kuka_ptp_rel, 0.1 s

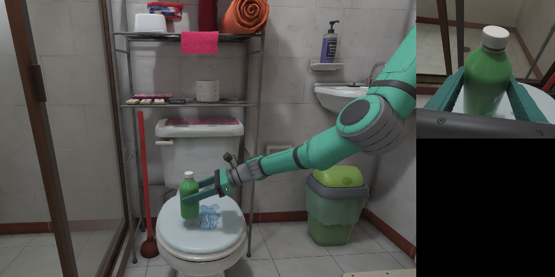R joints -24 37 109 67 40 -54 70, 700 -242 125, 91 -10 -41, -11 -99 0, 69. Camera 687 535 572, -8 -96 -29, -100 8 0

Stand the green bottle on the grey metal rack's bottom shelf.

PTP_REL {A1 -2.00, A2 2.24, A3 1.45, A4 5.39, A5 -3.87, A6 -0.92, A7 4.19}
GRIP(59.3)
